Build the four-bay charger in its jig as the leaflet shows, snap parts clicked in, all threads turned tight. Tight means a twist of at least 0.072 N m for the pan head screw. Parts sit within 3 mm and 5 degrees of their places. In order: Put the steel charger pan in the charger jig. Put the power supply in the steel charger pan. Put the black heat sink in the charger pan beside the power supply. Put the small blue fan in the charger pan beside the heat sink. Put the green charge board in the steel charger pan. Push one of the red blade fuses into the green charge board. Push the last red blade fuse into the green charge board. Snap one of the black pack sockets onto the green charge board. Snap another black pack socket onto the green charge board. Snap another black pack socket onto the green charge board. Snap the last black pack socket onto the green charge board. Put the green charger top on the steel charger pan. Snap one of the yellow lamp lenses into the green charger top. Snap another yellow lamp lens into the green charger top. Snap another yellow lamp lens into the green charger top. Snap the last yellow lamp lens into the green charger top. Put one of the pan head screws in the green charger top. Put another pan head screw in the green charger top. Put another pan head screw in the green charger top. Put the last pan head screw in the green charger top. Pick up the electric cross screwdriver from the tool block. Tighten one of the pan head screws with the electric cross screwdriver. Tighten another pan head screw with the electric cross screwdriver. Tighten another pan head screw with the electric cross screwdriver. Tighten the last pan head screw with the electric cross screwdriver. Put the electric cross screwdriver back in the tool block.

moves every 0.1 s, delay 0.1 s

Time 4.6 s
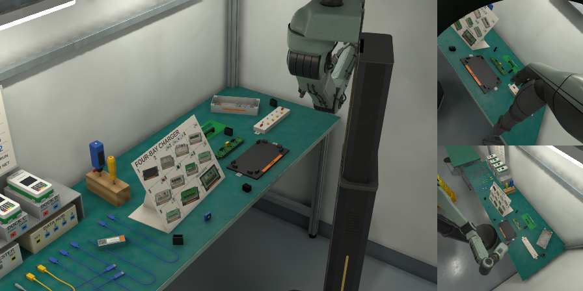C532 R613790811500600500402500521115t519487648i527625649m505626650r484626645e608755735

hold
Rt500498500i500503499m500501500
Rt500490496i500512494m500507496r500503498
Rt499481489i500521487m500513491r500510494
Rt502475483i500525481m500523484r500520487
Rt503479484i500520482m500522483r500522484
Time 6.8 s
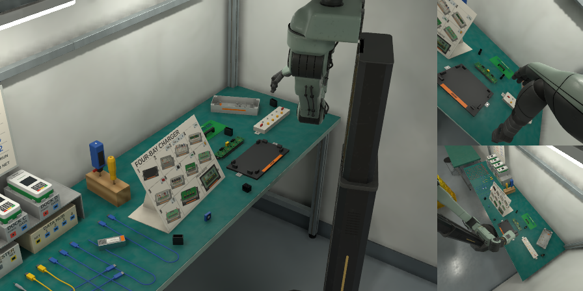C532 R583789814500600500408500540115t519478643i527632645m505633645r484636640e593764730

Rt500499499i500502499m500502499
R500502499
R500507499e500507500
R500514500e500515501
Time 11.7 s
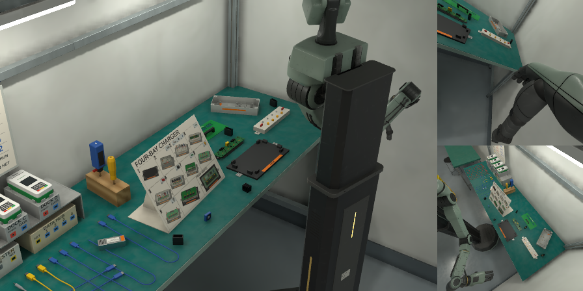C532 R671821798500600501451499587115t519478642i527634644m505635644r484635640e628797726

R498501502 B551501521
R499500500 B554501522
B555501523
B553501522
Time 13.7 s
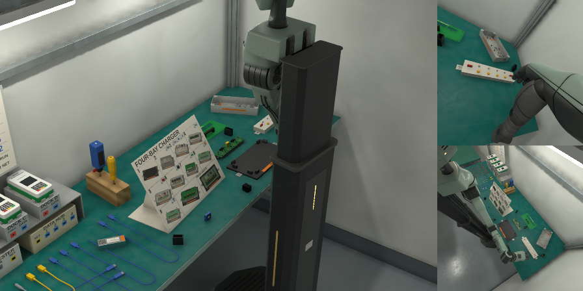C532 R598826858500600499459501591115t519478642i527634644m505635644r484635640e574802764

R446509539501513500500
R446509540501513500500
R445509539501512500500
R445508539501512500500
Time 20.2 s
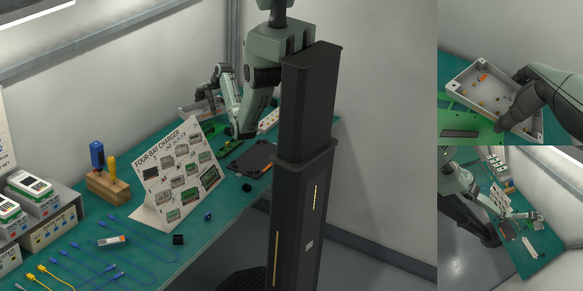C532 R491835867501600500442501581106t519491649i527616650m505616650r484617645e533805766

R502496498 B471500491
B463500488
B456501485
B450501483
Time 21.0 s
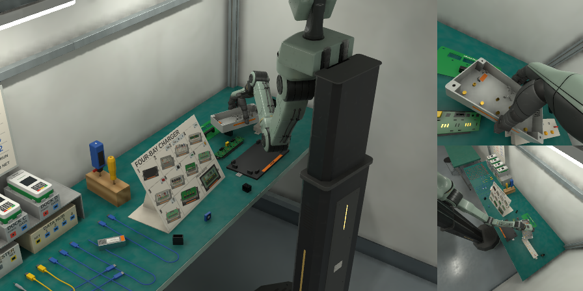C532 R536835843501600500449501586106t519491649i527616650m505616650r484617645e568805739

B441501481
B444501482
B447501483
B452501485
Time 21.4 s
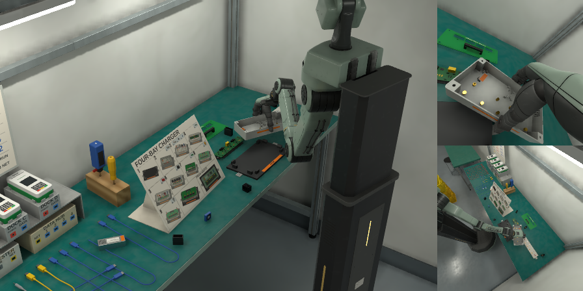C532 R563834826501600500455501589106t519491649i527616650m505616650r484617645e589805721

B459501487
B466500490
B475500493
B484500495
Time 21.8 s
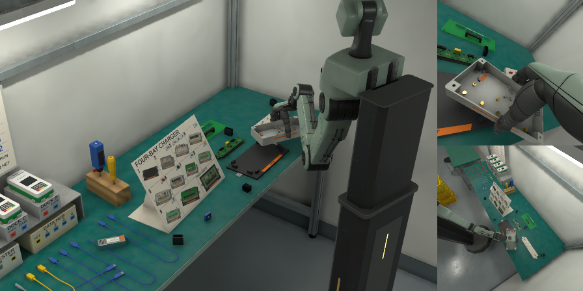C532 R578834815500600500457500590106t519491648i527616650m505616650r484617645e600805709

B492500497
hold
hold
hold
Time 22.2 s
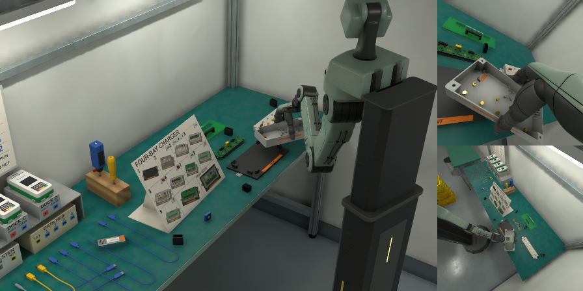C532 R580835814501600500458501591106t519491649i527616650m505616650r484617645e602805708

hold
hold
R490498492500495500500
R478498484500489500500
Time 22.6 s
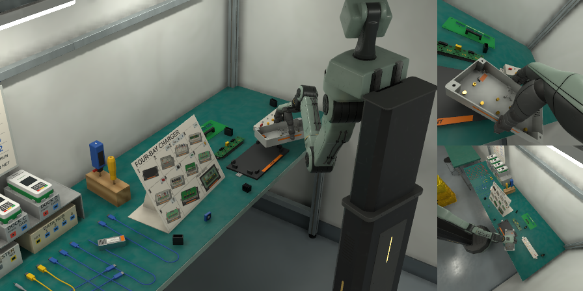C532 R578834813501600500455501589106t519491648i527616650m505616650r484617645e601805707

R468498476500484500500
R462498471499481500500t500542503r500494501
R460499470499480500500
R461500471499480500500
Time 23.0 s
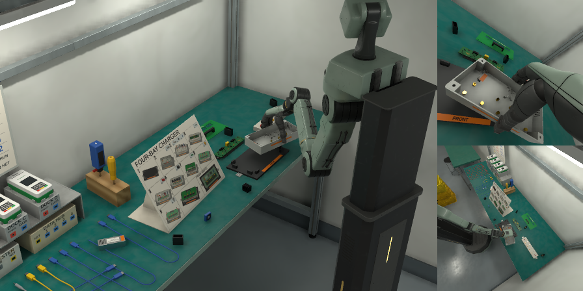C532 R563834801501600500433501574106t519491648i527616650m505616650r484617645e598807703

R464508474499482500500
R470515478499485500500
R483517487499491501500
R494514495
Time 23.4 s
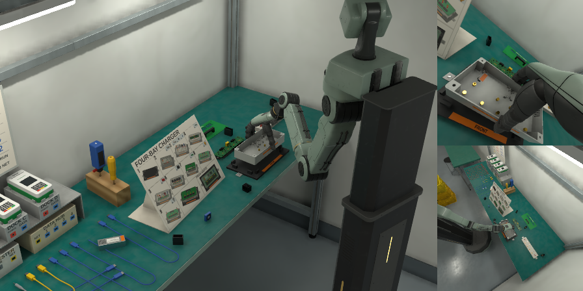C532 R550840792502600500418502557106t519491648i527616650m505616650r484617645e595809699

R500507499
hold
R500498500500500500500
hold
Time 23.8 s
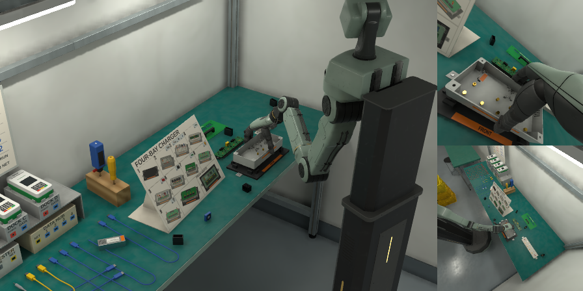C532 R550843792501600499418502557106t519491648i527616650m505616650r484617645e595809699

hold
hold
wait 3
R499497499
hold
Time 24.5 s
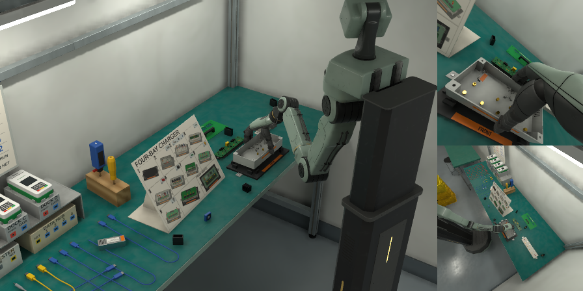C532 R550843792502600499418502557106t519491648i527616650m505616650r484617645e595809699

R500498499
hold
hold
R500505499500499500500
R500511499500498501500
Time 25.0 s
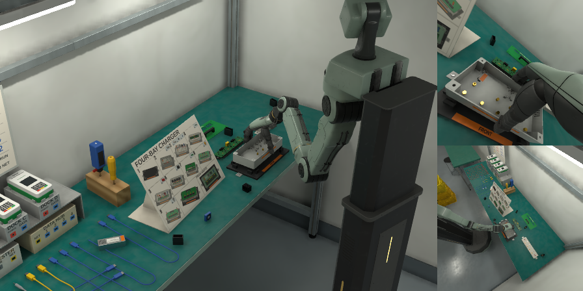C532 R550843792502600499418502557106t519491648i527616650m505616650r484617645e595809698

R500513499
R501511500
R501506499
hold
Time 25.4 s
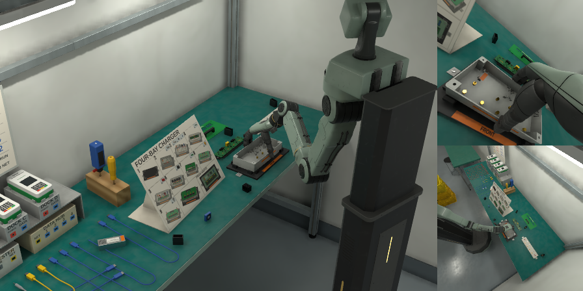C532 R550849792501600499417501556106t520491649i527616650m505616650r484616645e596810697

R500500499
hold
hold
R500501499t500521504i499487502m500492500r500497500
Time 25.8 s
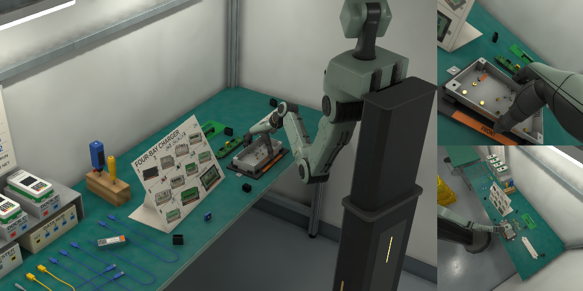C532 R550849792501600499417501556109t519489648i527617650m505617650r484617645e595810697

R500500499t500499500i500499500m500499500r500499500
Ri500501500m500501500r500501500
Rt500501500
Rt500502500i500501500m500501500r500501500
Rt500500499m500501500r500502500
Rt500495496i500504500m500505500r500505500
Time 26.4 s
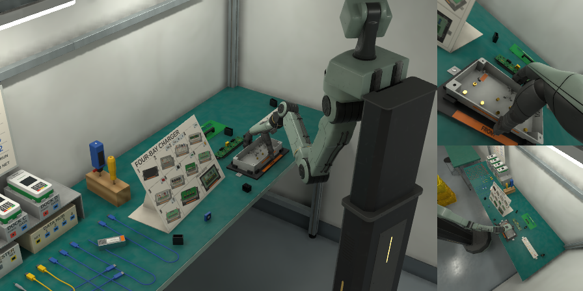C532 R550849791501600499417501556111t520489647i527619649m505619650r483618645e596810697

Rt500487493i501510498m501513498r500512498
Rt500490495i501512496r500512497
R500498500t500495498i500508497m500507498r500508498
R500492500i500503499
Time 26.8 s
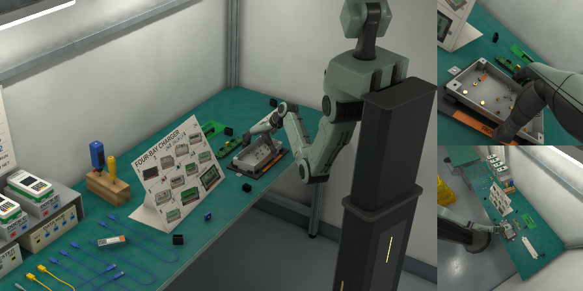C532 R550849791501600499417501556115t520478642i528630646m505631648r483631643e596810697

R500487500t500502501
R500484500t500502502
R500485501t500502502
R500491501t500502502
